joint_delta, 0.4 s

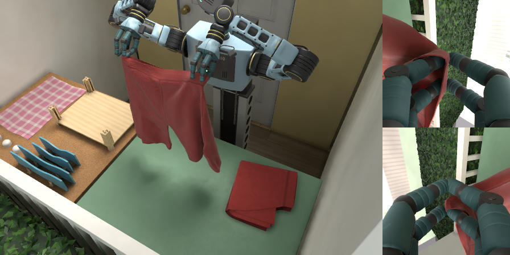R joints 138 62 -79 120 -91 95 57, 439 -226 614, 82 0 -57, -57 0 -82, 0, tips 19 -3 131, 19 6 132, -19 8 130, -19 -7 129. L joints 135 39 -76 113 -95 99 73, 440 105 613, 82 -1 -58, 58 0 82, 0, tips 19 8 129, 19 -6 129, -19 -7 129, -19 7 129. Torso joints 746. Base. Camera 1150 541 1282, -56 -38 -74, -51 86 -6

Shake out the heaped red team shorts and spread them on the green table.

R501500500500499500500500t500523484i500463473m500469478r500530479 L501500500500499500500500t500482490i500527482m500528481r500472482 B500500500
